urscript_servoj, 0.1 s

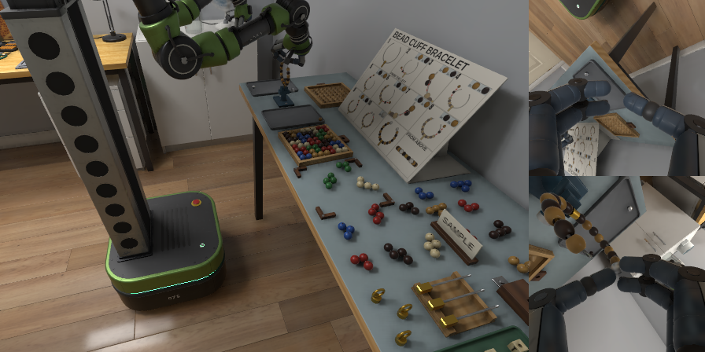R joints -15 10 97 14 -76 -120, 539 38 949, -12 73 -67, -82 31 49, 2, tips 0 -10 130, 12 11 132, -12 7 130. L joints 29 3 109 12 -88 -155, 474 343 931, 0 -50 -87, 71 61 -35, 13, tips 0 15 130, 12 -15 131, -12 -14 131. Torso joints 686. Base. Camera 190 -990 1308, 20 75 -63, 97 -26 0
servoj([-0.2671, 0.1815, 1.6969, 0.2456, -1.3318, -2.0967]) # right
rq_move(251) # right
set_thumb([0.000, -0.010, 0.130]) # right
set_index([0.012, 0.011, 0.132]) # right
set_middle([-0.012, 0.007, 0.130]) # right
servoj([0.5068, 0.0580, 1.9014, 0.2124, -1.5343, -2.6978]) # left
rq_move(230) # left
set_thumb([0.000, 0.015, 0.130]) # left
set_index([0.012, -0.015, 0.131]) # left
set_middle([-0.012, -0.014, 0.131]) # left
set_torso([0.686])
set_base([0.000, 0.000, 0.0000])

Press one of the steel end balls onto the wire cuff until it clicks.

servoj([-0.2698, 0.1806, 1.6926, 0.2440, -1.3253, -2.0953]) # right
rq_move(255) # right
set_thumb([0.000, -0.008, 0.129]) # right
set_index([0.012, 0.008, 0.130]) # right
